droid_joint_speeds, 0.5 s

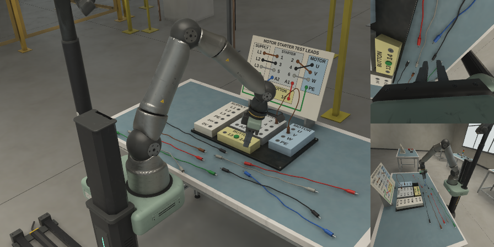R joints 4 27 -24 114 22 58 15, 426 -128 982, -15 24 -96, -84 -55 0, 20. Torso joints 565. Base. Camera -710 -1002 1888, 60 63 -49, 70 -71 -7

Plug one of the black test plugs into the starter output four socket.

[0.22, 0.09, 0.03, 0.23, 0.42, 0.04, 0.03, 0.82, 0.000, 0.000, 0.000, 0.000]
